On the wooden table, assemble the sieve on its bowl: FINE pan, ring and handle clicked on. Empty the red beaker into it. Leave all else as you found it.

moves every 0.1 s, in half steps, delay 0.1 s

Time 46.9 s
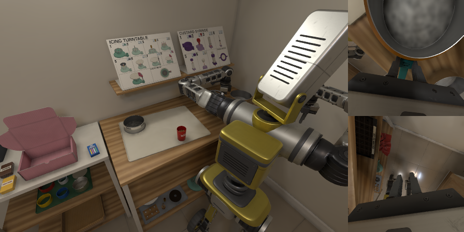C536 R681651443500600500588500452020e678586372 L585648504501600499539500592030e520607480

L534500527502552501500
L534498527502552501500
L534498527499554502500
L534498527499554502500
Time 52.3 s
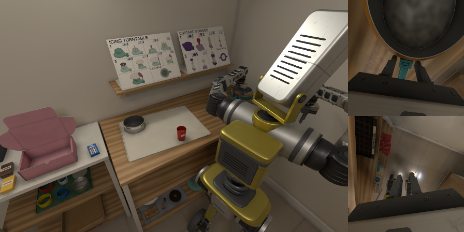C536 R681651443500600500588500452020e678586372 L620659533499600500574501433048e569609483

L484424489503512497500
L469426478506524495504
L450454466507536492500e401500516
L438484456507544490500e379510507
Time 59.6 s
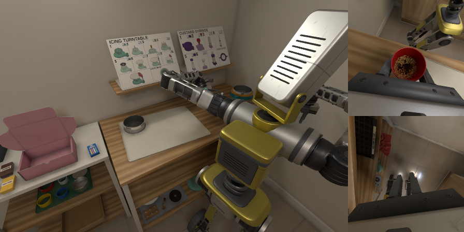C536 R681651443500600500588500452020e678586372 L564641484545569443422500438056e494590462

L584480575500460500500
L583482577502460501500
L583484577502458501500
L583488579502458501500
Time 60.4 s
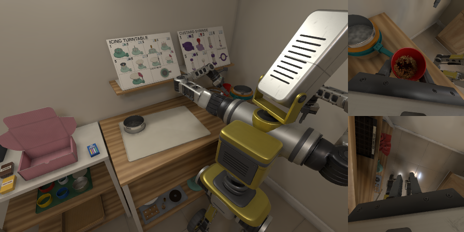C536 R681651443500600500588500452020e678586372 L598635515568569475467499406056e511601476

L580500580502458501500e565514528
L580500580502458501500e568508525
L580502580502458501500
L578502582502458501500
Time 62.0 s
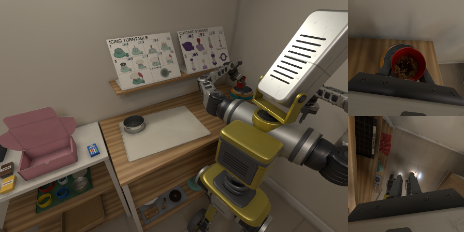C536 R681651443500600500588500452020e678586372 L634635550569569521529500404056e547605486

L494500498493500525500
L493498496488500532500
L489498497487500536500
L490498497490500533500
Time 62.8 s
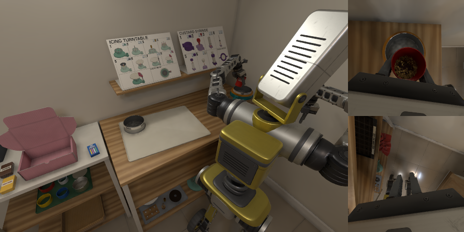C536 R681651443500600500588500452020e678586372 L631635549543590512529499404056e566596484

hold
hold
hold
L491504516517502507500
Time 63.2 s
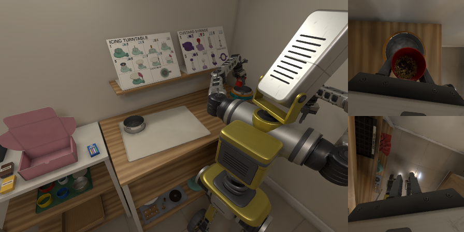C536 R681651443500600500588500452020e678586372 L631635549543590512529499404056e566596484

L484508533533506514500
L479510544545510518500
L477508548551510519500e461500505
L478506546552510522500
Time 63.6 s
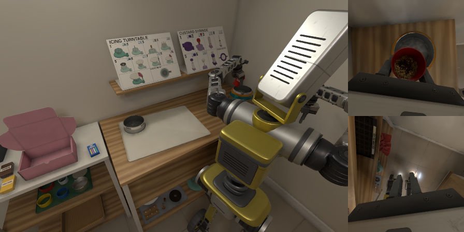C536 R681651443500600500588500452020e678586372 L628636555536589529524521405056e561597485

L482502540549508525500
L485502529544506528500
L490500520538504532500
L493496510535502536500
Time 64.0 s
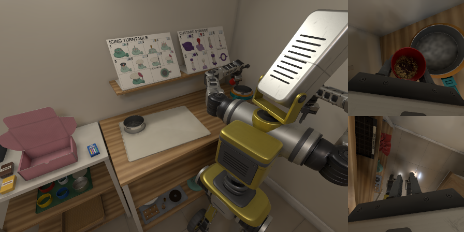C536 R681651443500600500588500452020e678586372 L624637564521577561509560421056e556597486

L494492505533500537500
L495488503531500534500
L497486503528500533500
L499484502526500531500
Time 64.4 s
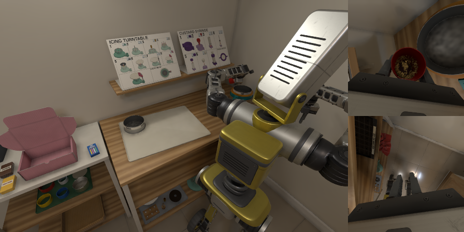C536 R681651443500600500588500452020e678586372 L623635565503563577490577437056e560596486

L500482500524498530500
L501480498524500530500
L502480499526500531500e525492493
L503482497526500531500
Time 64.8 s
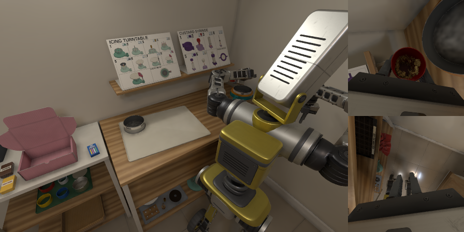C536 R681651443500600500588500452020e678587372 L623631565490547588472583452056e565596485

L506480495526500531500
L506480495527500529500
L506482493526500531500
L506484493526498531500
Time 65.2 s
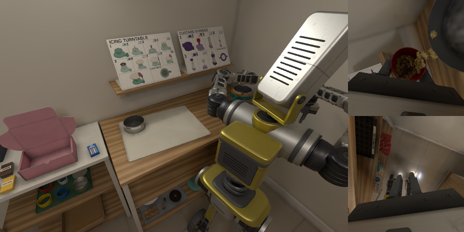C536 R681650443500600500588500452020e678587372 L624628564483528594455583467056e569596483

L509484492528500533500
L511482491529500534500
L512482489531500536500
L512486489528500533500
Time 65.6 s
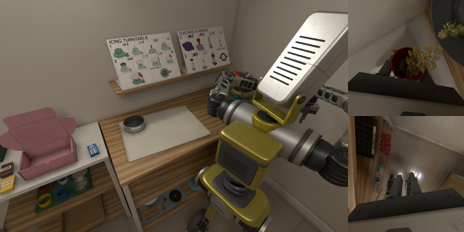C536 R681650443500600500588500452020e678587372 L626624563478500598434573486056e577599481

L511488491524500526500
L508492494514500515500
hold
hold
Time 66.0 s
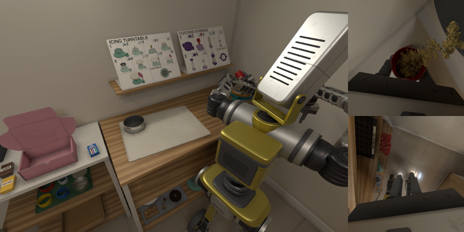C536 R681651443500600500588500452020e678587372 L628622561480482596422563495056e580602480

hold
hold
hold
hold
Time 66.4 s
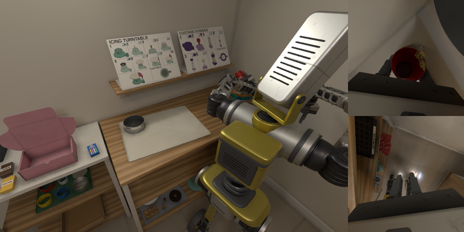C536 R681651443500600500588500452020e678587372 L628622561480483596422563495056e580602480

hold
hold
L499500502
hold
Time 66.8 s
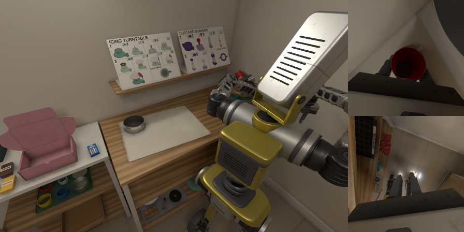C536 R681651443500600500588500452020e678587372 L628622561480483596422563495056e580602480

hold
L500500500
hold
L498502501499500498500
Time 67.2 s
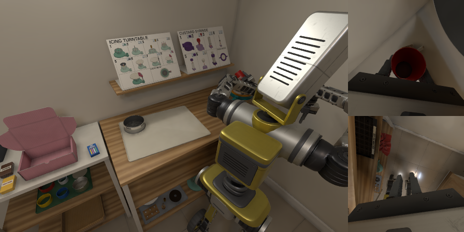C536 R681651443500600500588500452020e678587372 L628622561480483596422563495056e580602480

L492506506488500486500
L486514511474500469500e478480510
L483520514459500454500e466474515
L483528514452500446500e456478516
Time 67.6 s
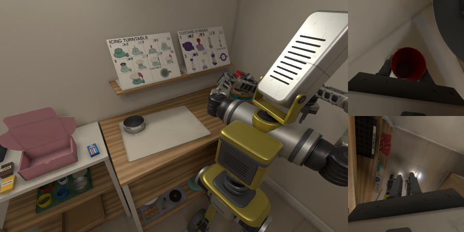C536 R681650443500600500588500452020e678587372 L626624563479499598433573486056e577600481

L483532514449500441500e449480516
L486536511449500439500
L491536508449500439500
L496538505447500440500
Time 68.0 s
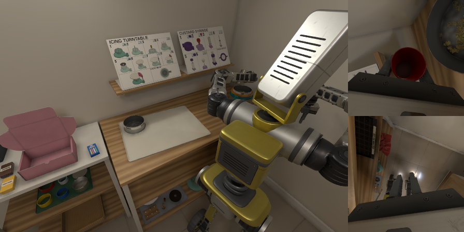C536 R681651443500600500588500452020e678586372 L623631565488543590469584456056e567596484

L502532501447500440500
L502524492449502441500
L497516476448506443500
L487506461452514446500
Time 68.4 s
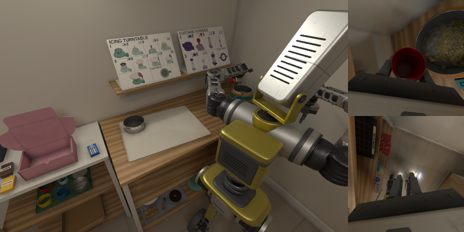C536 R681651443500600500588500452020e678586372 L623637563519575563506563423056e554598486

L468502434458526458500e390506498
L449500412467536471500e374502487
L441500399471540479500
L439502396472542481500
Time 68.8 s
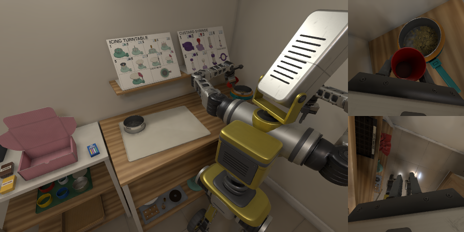C536 R681651443500600500588500452020e678586372 L615637550547580538502542409056e536598485

L437502396471542485500
L437502396470542487500
L435502395468542488500
L432504394467542492500
